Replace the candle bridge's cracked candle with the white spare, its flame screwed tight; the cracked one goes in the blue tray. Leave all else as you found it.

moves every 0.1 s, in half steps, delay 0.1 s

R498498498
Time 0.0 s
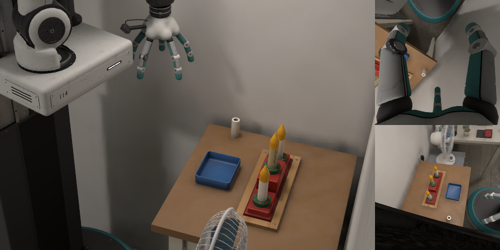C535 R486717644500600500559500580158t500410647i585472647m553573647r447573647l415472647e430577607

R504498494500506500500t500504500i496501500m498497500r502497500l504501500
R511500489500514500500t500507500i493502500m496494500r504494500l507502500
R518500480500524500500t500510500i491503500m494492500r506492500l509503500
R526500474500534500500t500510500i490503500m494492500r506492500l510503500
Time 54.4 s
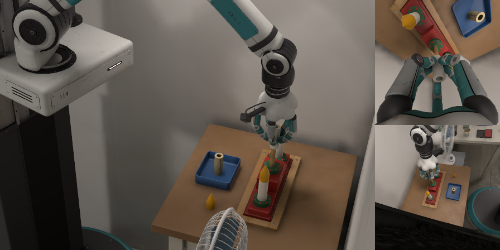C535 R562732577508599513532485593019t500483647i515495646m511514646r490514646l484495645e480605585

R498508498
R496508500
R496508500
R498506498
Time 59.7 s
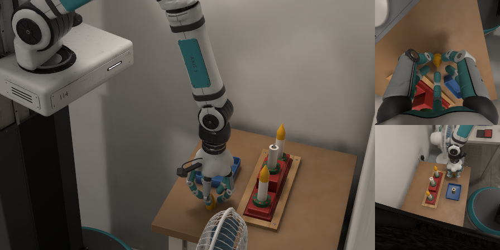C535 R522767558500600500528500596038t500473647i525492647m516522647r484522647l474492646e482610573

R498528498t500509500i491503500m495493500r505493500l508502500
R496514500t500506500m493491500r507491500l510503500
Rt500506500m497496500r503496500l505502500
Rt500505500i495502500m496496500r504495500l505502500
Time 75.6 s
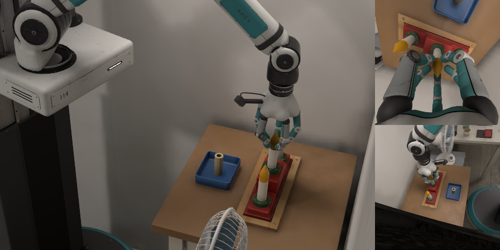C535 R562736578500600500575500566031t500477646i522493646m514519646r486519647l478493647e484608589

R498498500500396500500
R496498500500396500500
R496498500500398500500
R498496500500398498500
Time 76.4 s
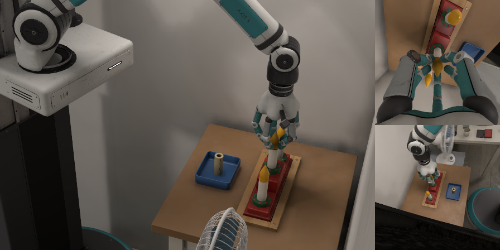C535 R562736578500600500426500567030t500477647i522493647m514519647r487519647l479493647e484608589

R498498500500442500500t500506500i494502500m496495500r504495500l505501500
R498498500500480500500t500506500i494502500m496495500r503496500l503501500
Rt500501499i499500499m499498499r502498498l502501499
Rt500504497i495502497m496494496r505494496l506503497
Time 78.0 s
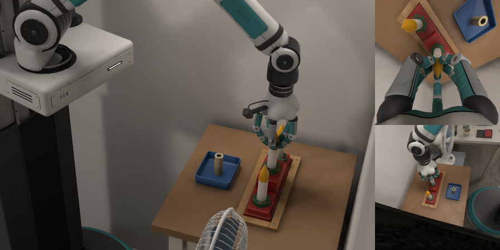C535 R562736577500600500554500584019t500482646i517494646m511514646r490514647l484494646e484608589

R496498500500600498500
R496498500500600498500
R498498500502602500500
R498498500502602500500
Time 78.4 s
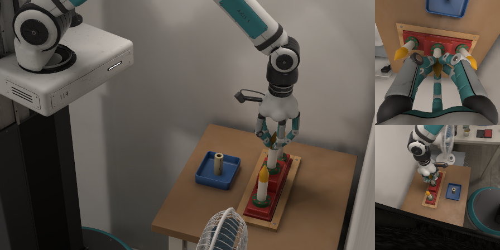C535 R562736577500600499595500531019t500483646i517494646m511514646r490514647l484494646e484608589

R498498500500600500500
R498498500500600500500
R498498500500602500500
R498498500500602498500i490505494m491491493r506489493l512503494
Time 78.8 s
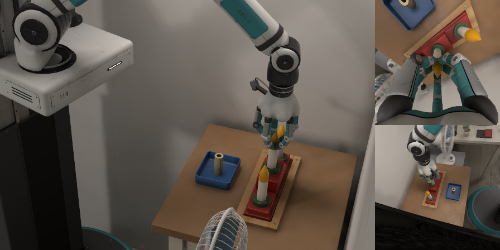C535 R562736577500600500590500456019t500483646i517494646m511514646r490514647l484494646e484608589

R498498500500600498500
R498498500502600500500
R498498500502602500500
R498496500500602500500
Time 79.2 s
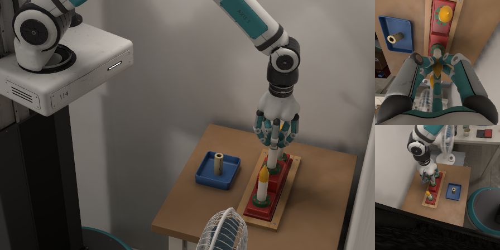C535 R562736578500600500524500403019t500483646i517495646m510514646r489514647l484494646e484609589

R498496500500600498500
R498498500500600498500
R496498498500602500500
R496498498500602500500
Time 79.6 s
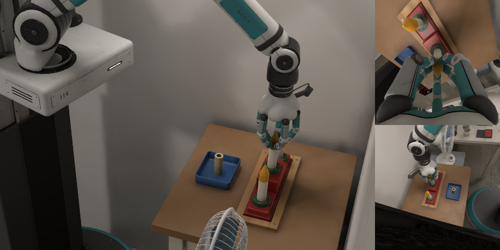C535 R562736578500600500458500409019t500483646i517495646m510515646r489514646l484494646e484608589

R496498498500602500500
R496496500500600500500
R498496500500594500500t500506497i492503496m495493495r505492495l509502495
R498496498500562500500t500502499i497501499m498498499r502497499l503501499
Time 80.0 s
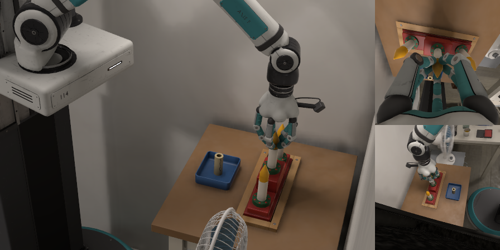C535 R562736578500600500406500465019t500482646i517495646m510514646r489514646l484494646e484608589

R496496498500518500500t500499500i501500500m500501500r499500500l499500500
R496496500500462498500
R498496500500418498500t500499500m500501500r500501500
R498496500498400500500i501500499m501500499r500501499l499500499
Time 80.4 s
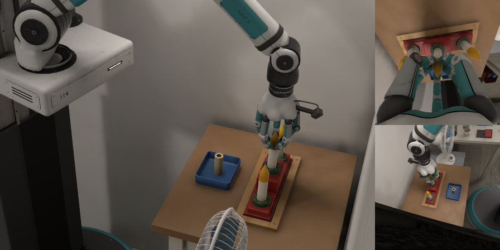C535 R562736578501600500404501471022t500481647i519494646m510516647r488514647l482493647e484608589

R498498498498396500500t500497499i503499499m502502499r499503499l497499499
R496498500500396500500i504498500m502502500r498503500l496499500
R496498500500396500500i502499500l497499500
R498498500500396500500t500499500r499502500
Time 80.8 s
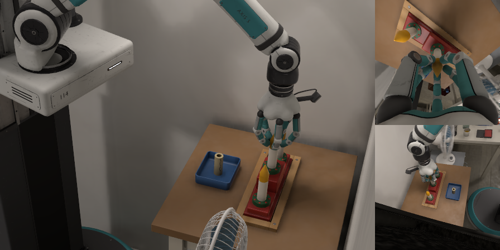C535 R562736578500600500445500416026t500478646i521494646m512517646r487517646l480493646e484608589

R498498498500396500500t500499501i500500501m501501500l499500500
R498498498500396500500r500501500
R496498500500398500500m501501500
R496498500500398500500
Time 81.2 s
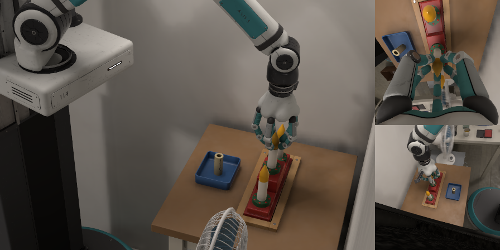C535 R562736577500600500522500402030t500477647i522493647m513518646r486518646l478492646e484608589

R498496500500396500500
R498496498500396500500i501500500
R498498498500396500500
R498498500500396500500
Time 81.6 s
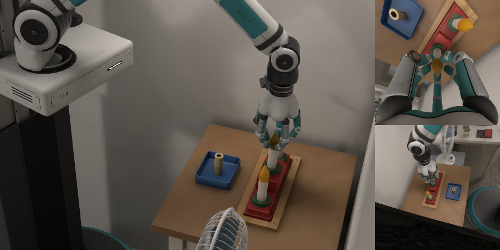C535 R562736577500600500590500456031t500477647i522493647m513519646r486519647l478492646e484608589

R498498500500398500500
R496498500500398500500
R496498500500396500500
R496498500498396500500
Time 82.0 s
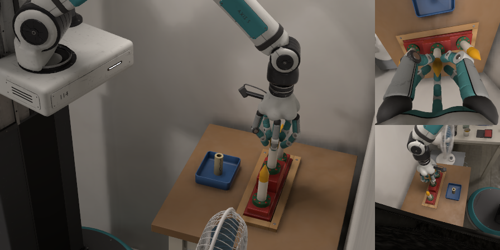C535 R562736578500600500597500523031t500477647i523493647m513519646r486519647l478492646e484608589

R498498498498396500500
R498498500500398500500
R498498500500398500500
R496498500500396500500
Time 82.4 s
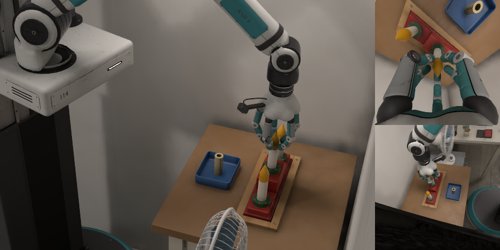C535 R562736578500600500551500586031t500477647i523493647m513519646r486519647l478492646e484608589

R496496500500396500500
R498496498500396500500
R498498498500396500500
R496498500500398500500t500501500i499500500r501500500
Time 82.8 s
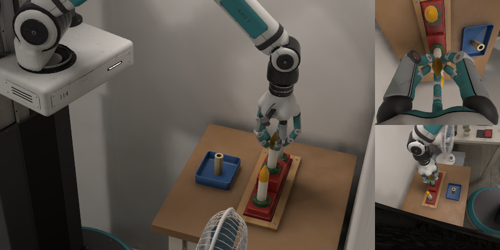C535 R562736577500600500474500597031t500477647i523493647m513519646r486519647l478492646e484608589

R496498500500398500500t500505500i495501500m498497500r503497500l503502500
R498498500500396500500t500505500m498496500r503496500l504502500
R498498500500424500500t500505500i495502500m498496500r503496500l504502500
R498498500500468498500t500505500i494502500m497496500r503495500l505501500
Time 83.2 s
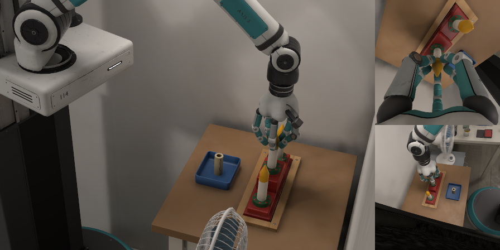C535 R562736578500600500410500543024t500481647i519494647m512517647r488516647l480494647e484608589

Rt500500499m497496500r503496500l505501500
R496498498500500500500t500502498i497501498m499498499r502498498l502501499
Rt500506496i493502495m496495496r505494495l506502496
Rt500510496i489504493m494492494r507491493l510504494
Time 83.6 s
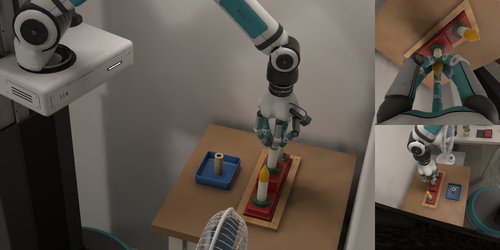C535 R562736577500600499407500536021t500481647i517495648m511515647r489515647l482494647e484608589

Ri489503494
R496496500502510500500t500506498i491502496m496494497r506493496l508503496
R496496500502548500500t500506497m496494496
R498498500500586500500
